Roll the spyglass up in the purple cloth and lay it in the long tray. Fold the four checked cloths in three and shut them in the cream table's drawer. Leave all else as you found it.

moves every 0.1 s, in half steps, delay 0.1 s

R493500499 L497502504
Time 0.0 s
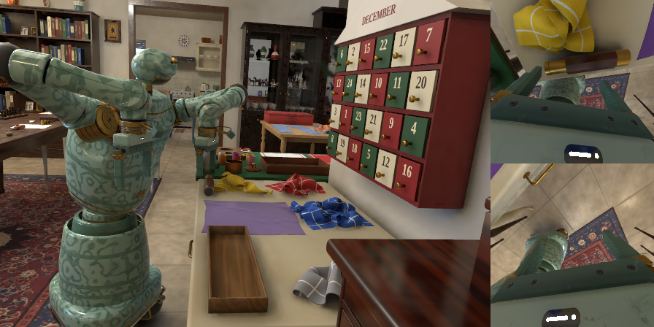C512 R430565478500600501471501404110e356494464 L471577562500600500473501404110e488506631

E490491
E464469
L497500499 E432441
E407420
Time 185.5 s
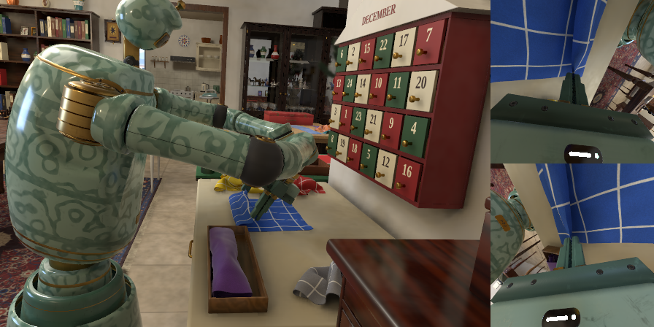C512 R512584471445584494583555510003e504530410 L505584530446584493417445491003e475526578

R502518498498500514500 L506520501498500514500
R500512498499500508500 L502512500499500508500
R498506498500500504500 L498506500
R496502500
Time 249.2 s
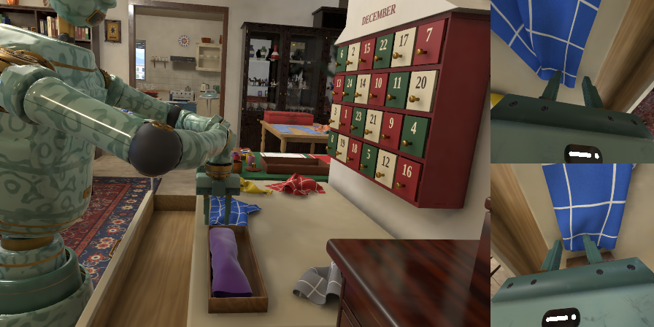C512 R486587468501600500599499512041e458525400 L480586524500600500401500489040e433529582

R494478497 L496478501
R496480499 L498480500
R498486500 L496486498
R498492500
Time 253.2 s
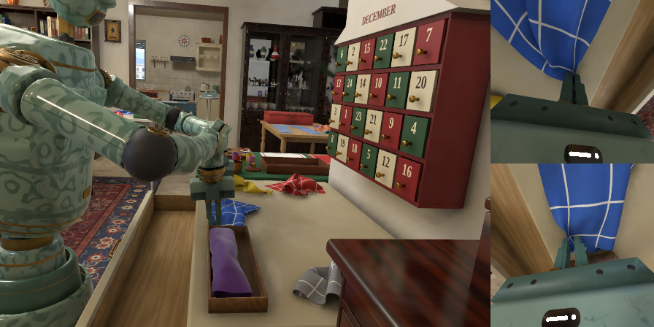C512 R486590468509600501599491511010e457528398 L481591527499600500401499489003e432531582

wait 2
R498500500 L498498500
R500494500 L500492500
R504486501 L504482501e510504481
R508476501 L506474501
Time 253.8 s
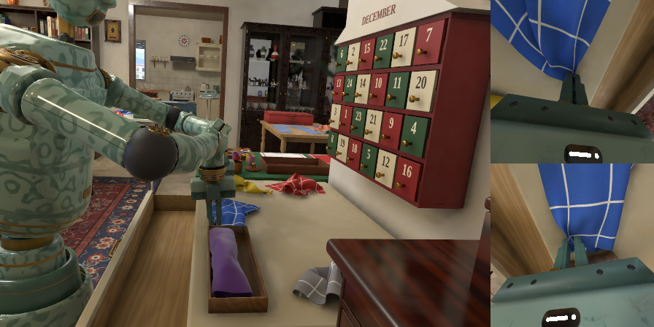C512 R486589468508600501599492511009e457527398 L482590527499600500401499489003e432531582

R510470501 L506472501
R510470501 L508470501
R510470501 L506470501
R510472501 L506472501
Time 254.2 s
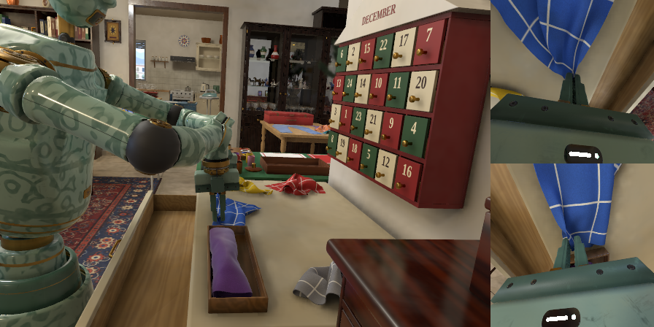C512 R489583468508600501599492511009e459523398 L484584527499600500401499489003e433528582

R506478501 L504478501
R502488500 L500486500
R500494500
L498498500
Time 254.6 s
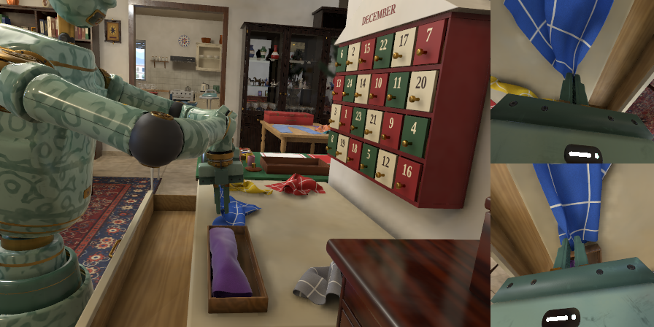C512 R491579468508600501599492511009e459521399 L485580527499600500401499489003e434525582

hold
hold
R500490500 L500490498
R504476501 L502476498500500498500
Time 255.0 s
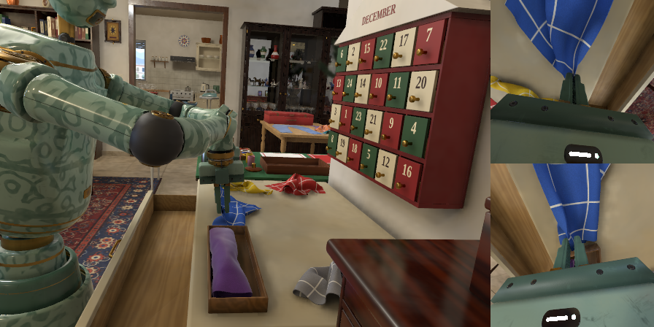C512 R491579468508600501599492511009e459521399 L485580527499600500401499488003e434525582

R510456499 L508456499501500494500
R514442500 L510438499501500492500
R514430500 L510428499501500492500
R510426499500500502500 L506424499501500492500
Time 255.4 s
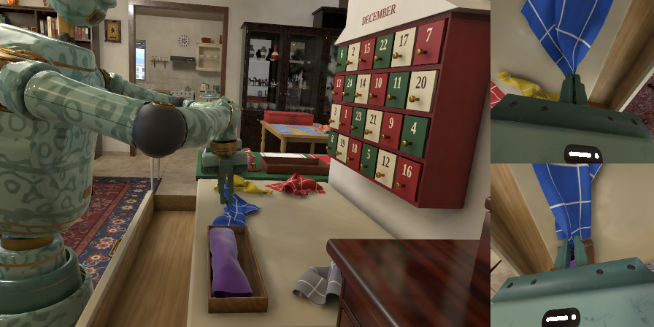C512 R494569468508600501599492511009e461513399 L487569527503600500401503489003e436518582

R504424501 L502424498503500494500
R498424500 L498424498502500496500
R492424499 L494424497
R490424499 L490424499
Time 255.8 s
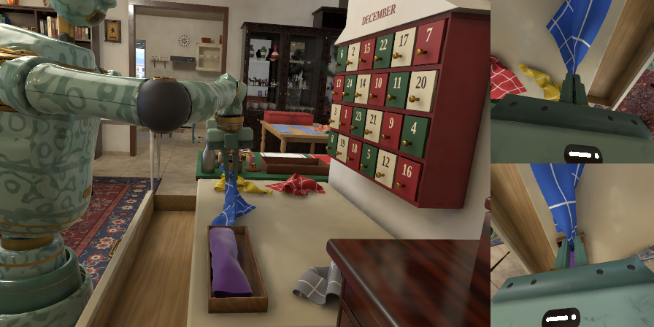C512 R495553468508600501599492511009e462502399 L488553527507600501401507489003e437507583

R486424498 L484424498
R482422498 L482424498
R480424497 L480424497
R480426499 L478424497
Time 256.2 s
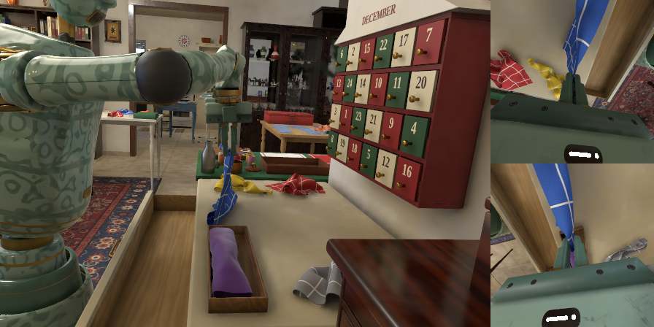C512 R492537468508600501599492511009e461491399 L486537527507600501401507489003e437495583

R478426499 L478426497e504466486
R474428499 L476428495
R472430496 L472432494
R470436496 L470436496
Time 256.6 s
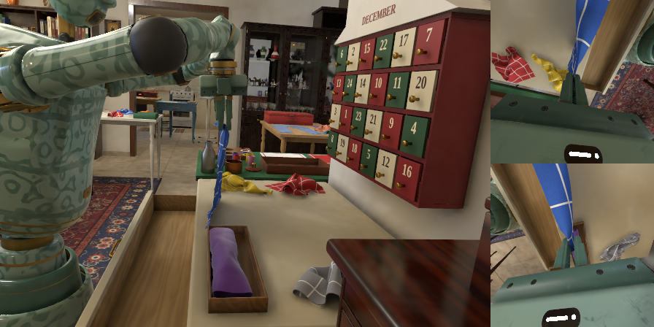C512 R488523468508600501599492511009e459482399 L482523526507600501401507489003e435487583

R476452497 L474452497
R482470498 L482470498
R490488499 L492488499
L496496499
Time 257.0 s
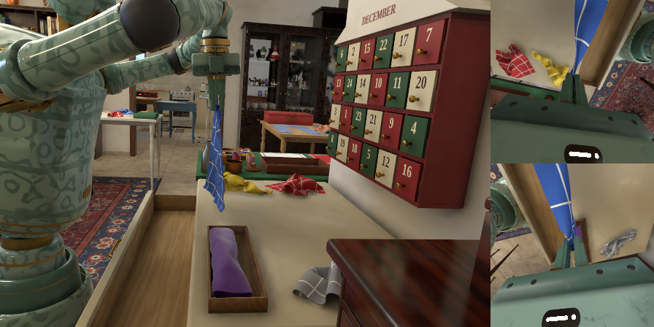C512 R484513467508600501599492511009e455473398 L477513526507600501401507489003e432478583

hold
R496500501
hold
hold
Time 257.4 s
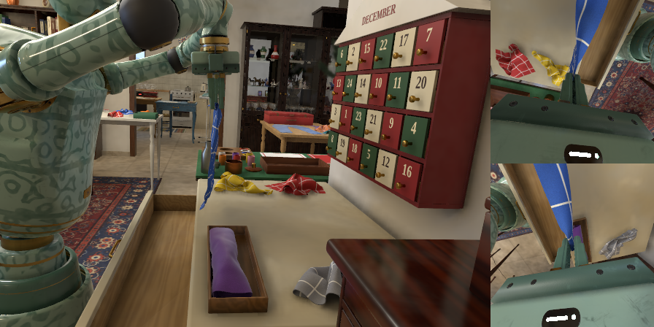C512 R484512467507600501599493511009e455473398 L477512526507600501401507489003e432477583

hold
hold
hold
hold
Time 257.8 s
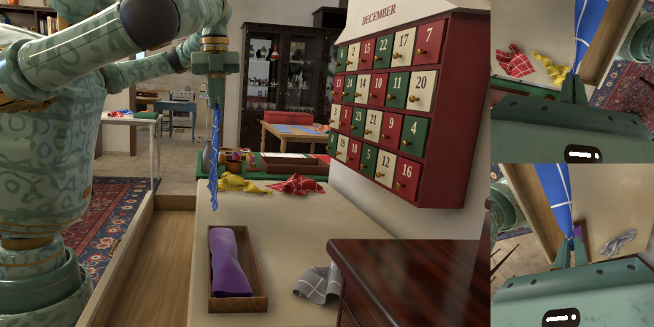C512 R484512467507600501599493511009e455473399 L477512526507600501401507489003e432478583

hold
hold
hold
hold
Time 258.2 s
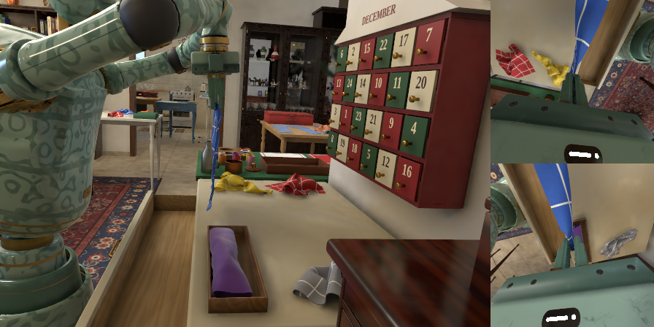C512 R484512467507600501599493511009e456473399 L477512526507600501401507489003e432478583

hold
hold
hold
hold
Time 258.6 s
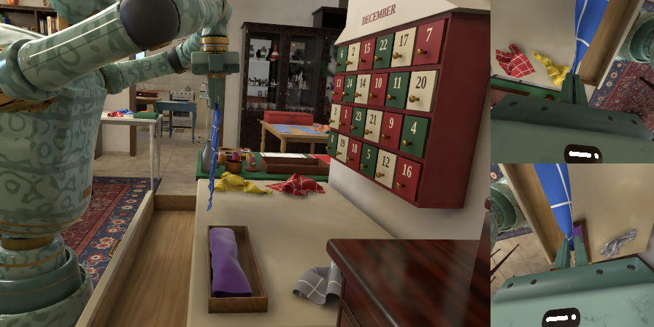C512 R484512467507600501599493511009e456473399 L477512526507600501401507489003e432478583

hold
hold
hold
hold
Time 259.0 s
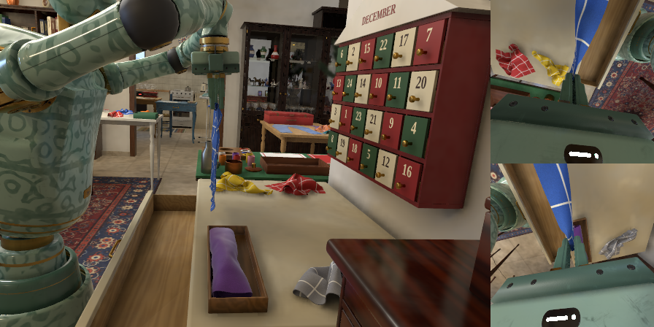C512 R484512467507600501599493511009e456473399 L477512526507600501401507489003e432478583

hold
hold
hold
hold
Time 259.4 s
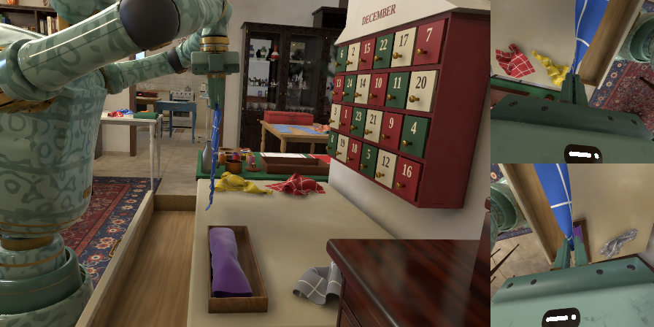C512 R484512467507600501599493511009e456473399 L477512526507600501401507489003e432478583

hold
hold
hold
hold
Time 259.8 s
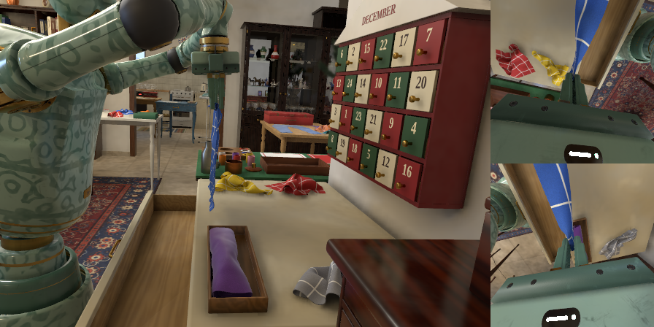C512 R484512467507600501599493511009e456473399 L477512526507600501401507489003e432478583

hold
hold
hold
hold
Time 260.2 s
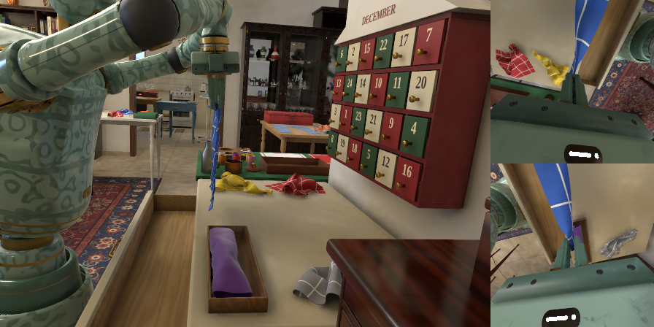C512 R484512467507600501599493511009e456473399 L477512526507600501401507489003e432478583

hold
R488504498 L488502498
R480510497 L478508497500500498500
R469520494500502498500 L466514496501500496500
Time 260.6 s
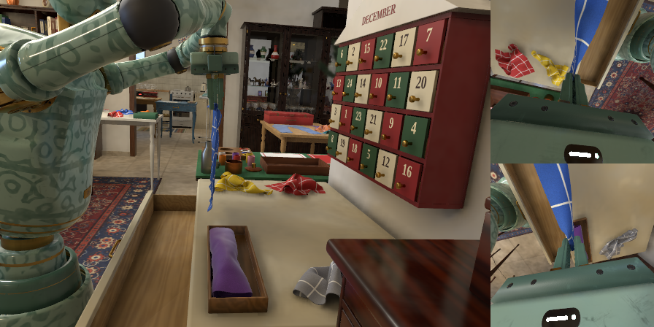C512 R482514467507600501599492511009e455474398 L476513526507600501401507489003e432478584

R463530493e512536498 L460522495
R463536493501500496500 L462528495500502498500
R470538496 L470532496501502496500
R482540498501500496500 L482534496
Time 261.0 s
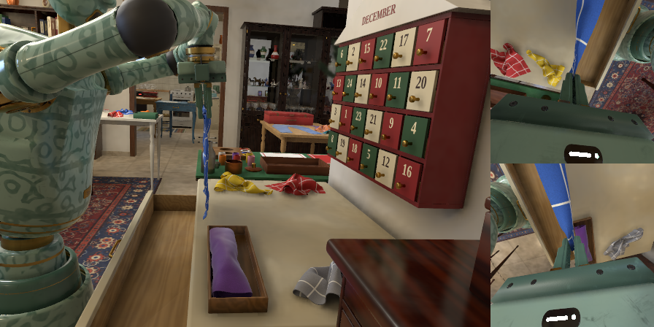C512 R476521466510599501599490511009e456478394 L469519525510599502401510489003e430481588

R494542499501500496500 L492536497499500496500
R504546501501500496500 L502542500499500496500e518558498
R510546501501500496500 L510544501501500494500
R514544502501500496500 L514546500501500494500
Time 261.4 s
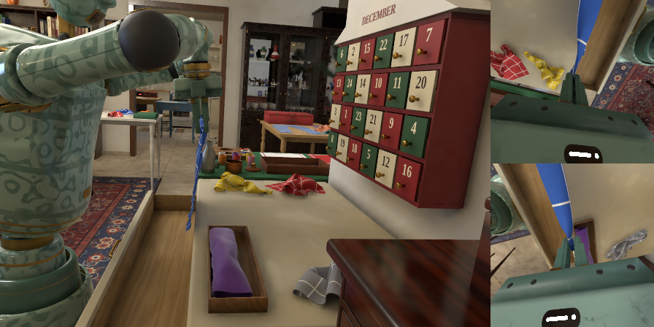C512 R476529466512599501599488511009e457482394 L469526525512599501401512489003e431486589

R518542502501500494500 L518544500
R524542503501500494500 L526542501501500496500
R530540504 L532540504501500494500
R538538505501500496500 L538538503
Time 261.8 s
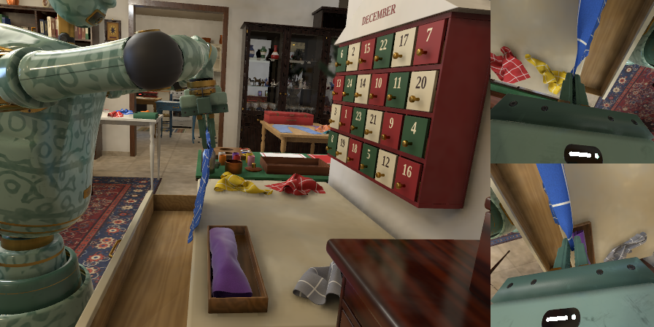C512 R482539466515599501598485511009e459491394 L475537526516599502402516489003e433496588

R541538507501500494500 L544536504499500494500
R545538508501500494500 L546538504499500494500
R548538506501500494500 L548538506501500494500
R546538506503500494500 L548538506501500494500
